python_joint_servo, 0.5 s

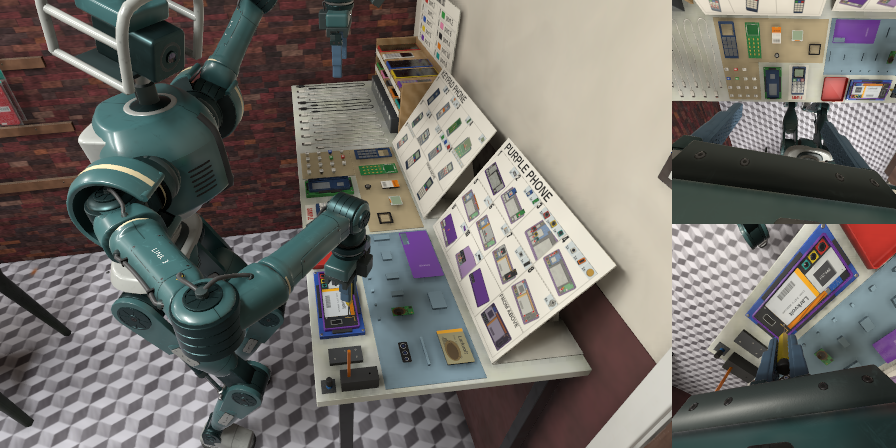R joints 93 46 -96 108 -89 87 82, 438 -183 96, 0 0 -100, 35 94 0, 13. L joints 155 46 -123 93 -47 106 -139, 381 263 401, 0 0 -100, 0 -100 0, 110. Torso joints 388. Base. Camera 488 -760 776, -9 75 -65, 99 11 -2
right.servo_j([1.631, 0.800, -1.667, 1.882, -1.548, 1.510, 1.438])
right.gripper.move(0.013)
left.servo_j([2.705, 0.795, -2.146, 1.632, -0.825, 1.848, -2.427])
left.gripper.move(0.110)
torso.move(0.388)
base.move(0.000, 0.000, 0.000)

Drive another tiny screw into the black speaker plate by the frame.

right.servo_j([1.638, 0.801, -1.675, 1.886, -1.542, 1.506, 1.443])
right.gripper.move(0.000)
left.servo_j([2.704, 0.797, -2.147, 1.635, -0.826, 1.846, -2.426])
torso.move(0.390)
